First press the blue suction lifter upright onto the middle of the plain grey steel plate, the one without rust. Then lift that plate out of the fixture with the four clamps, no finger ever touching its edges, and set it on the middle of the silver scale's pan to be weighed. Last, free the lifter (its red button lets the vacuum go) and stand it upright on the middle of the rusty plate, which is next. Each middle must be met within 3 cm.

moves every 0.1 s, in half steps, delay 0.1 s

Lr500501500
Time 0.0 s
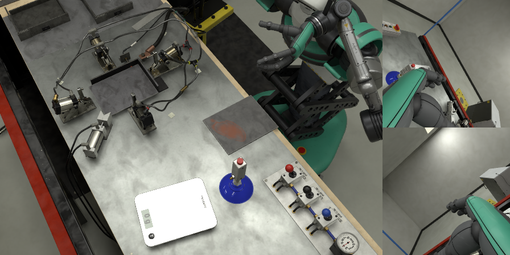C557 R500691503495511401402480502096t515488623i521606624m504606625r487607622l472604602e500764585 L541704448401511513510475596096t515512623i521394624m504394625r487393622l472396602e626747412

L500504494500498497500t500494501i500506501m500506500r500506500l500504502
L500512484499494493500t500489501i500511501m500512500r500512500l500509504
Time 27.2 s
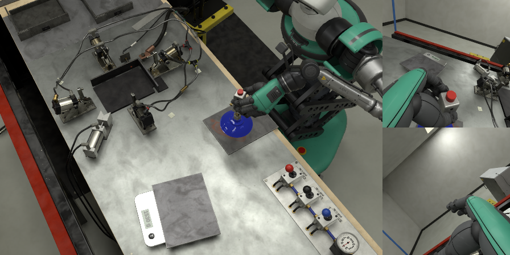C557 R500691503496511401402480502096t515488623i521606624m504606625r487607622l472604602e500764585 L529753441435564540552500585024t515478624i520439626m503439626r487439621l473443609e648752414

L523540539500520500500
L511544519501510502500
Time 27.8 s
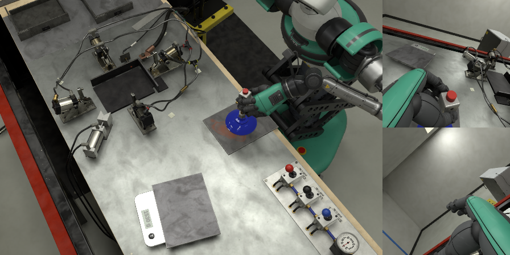C557 R500690503495511401402480502096t515488623i521606624m504606625r487607622l472604602e500764585 L533764448440564548563501578024t515478624i520439626m503439625r487439621l473443609e657756416

L500506497t500468489r501502500
hold
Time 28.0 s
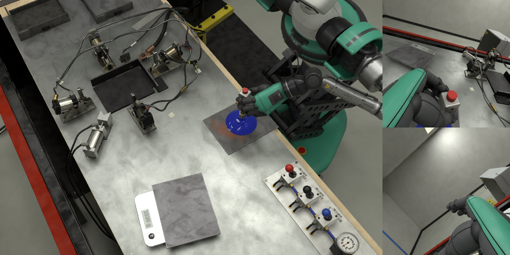C557 R500690503495511401402480502096t515488623i521606624m504606625r487607622l472604602e500764585 L533765449440564548563501578024t515478624i520439626m503439625r487439621l473443609e657756416

L500506497t499474493i500516494m501508497r500502500
Lt499490498i500506498m500503499r500501499
L500504497t500501500i500499500m500499500r500500499
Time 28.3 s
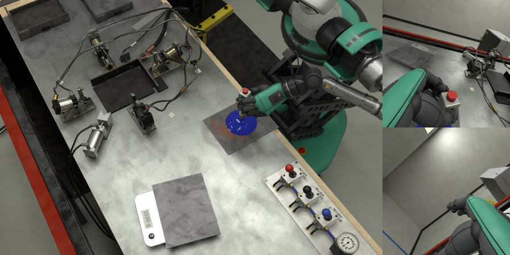C557 R500691503495511401402480502096t515488623i521606624m504606625r487607622l472604602e500764585 L533765449440564548563501578024t515478625i520439626m504439625r488438622l473443609e657756416

L500502497t500501500r500499500l500498500
L500498497t500501500i500498500m500498500r500498500l500497500
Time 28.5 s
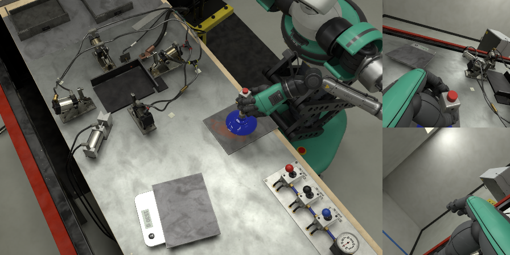C557 R500691503495511401402480502096t515488623i521606624m504606625r487607622l472604602e500764585 L533765448440564548563501578026t516479625i520438626m504438626r487438621l473443609e657756416

L502494499t500501500i500497500m500497500r500497500l500497500
L500492500t500503499i500494500m500494500r500494500l500494500
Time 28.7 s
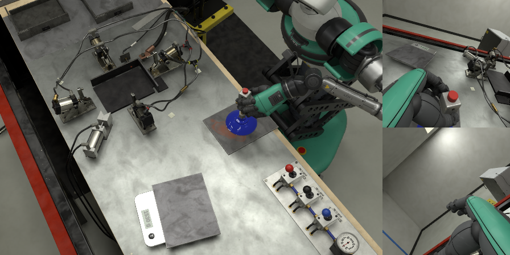C557 R500691503495511401402480502096t515488623i521606624m504606625r487607622l472604602e500764585 L533765448440564548563500578029t516481625i520437626m504437626r487437621l473441609e657756416

L500482500t499506499i500488500m500489500r500490500l500487500
L500470500t499509500i500485500m500486500r500486501l500481501
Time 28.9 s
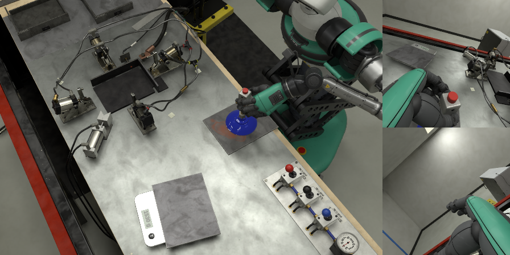C557 R500690503495511401402480502096t515488623i521606624m504606625r487607622l472604602e500764585 L533764448440564548563500578035t516483624i520433626m504433626r487433621l472438609e656756416

L504452499t500512500i500483500m500483500r500484501l498477500
L507438496t500511500i501485499m500484499r500483500l500481499
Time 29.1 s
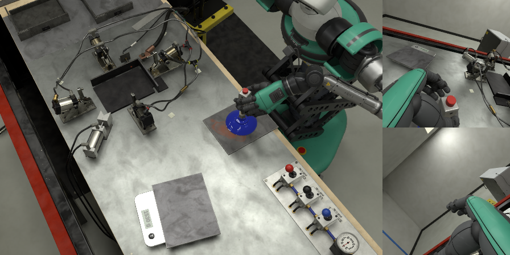C557 R500691503495511401402480502096t515488623i521606624m504606625r487607622l472604602e500764585 L533760448440564548563500578050t515489624i520423626m504424626r487424622l472424610e656755416

L520426486t500506500m500490500
L530422477t500502500
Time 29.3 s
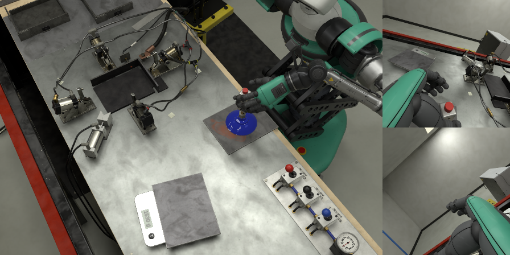C557 R500691503495511401402480502096t515488623i521606624m504606625r487607622l472604602e500764585 L534755448440564548563500578064t515494624i520415626m503416626r487416622l471414610e655754416

L536426472l501499500
L538434473t500499500l500499500
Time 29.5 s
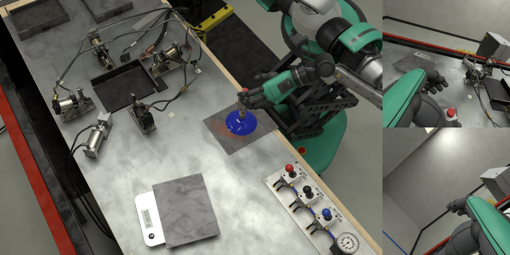C557 R500691503495511401402480502096t515488623i521606624m504606625r487607622l472604602e500764585 L538745445440564548563500578071t515496624i521411625m503411626r487410621l472409609e656753416

L529450478
L518464484
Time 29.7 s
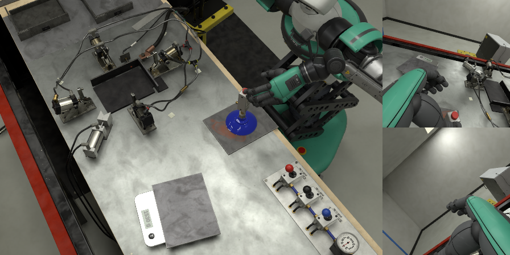C557 R500691503495511401402480502096t515488623i521606624m504606625r487607622l472604602e500764585 L541739442440564548563500578070t515496624i521411625m503411626r487410621l472409608e657753416

L509482492
hold
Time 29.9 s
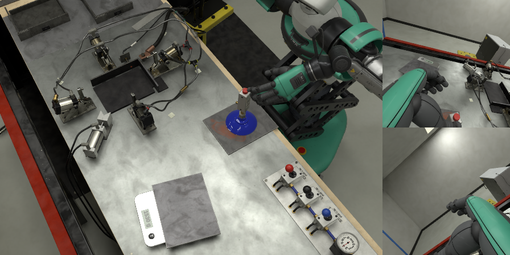C557 R500691503495511401402480502096t515488623i521606624m504606625r487607622l472604602e500764585 L543736440440564548563500578070t515496624i521411625m503411626r487410621l472408608e657752417

hold
hold
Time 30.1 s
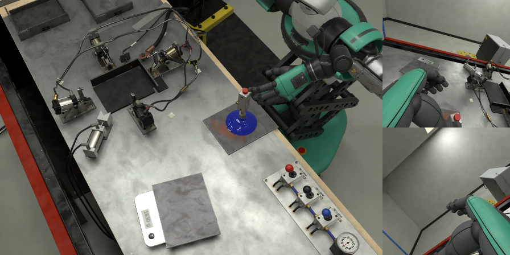C557 R500691503495511401402480502096t515488623i521606624m504606625r487607622l472604602e500764585 L543736440440564548563500578070t515496624i521411625m503411626r487410621l472408608e657752417

hold
hold
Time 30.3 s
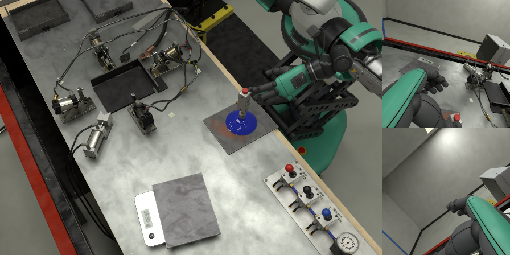C557 R500691503495511401402480502096t515488623i521606624m504606625r487607622l472604602e500764585 L543736440440564548563500578070t515496624i521411625m503411626r487410621l472408608e657752417

hold
hold
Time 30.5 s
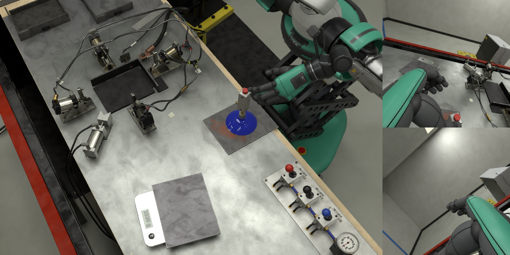C557 R500691503495511401402480502096t515488623i521606624m504606625r487607622l472604602e500764585 L543736440440564548563500578070t515496624i521411625m503411626r487410621l472408608e657752417

hold
hold
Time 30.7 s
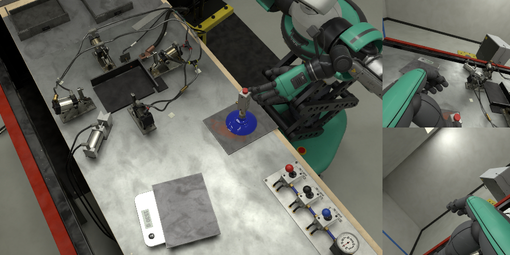C557 R500691503495511401402480502096t515488623i521606624m504606625r487607622l472604602e500764585 L543736440440564548563500578070t515496624i521411625m503411626r487410621l472408608e657752417

done
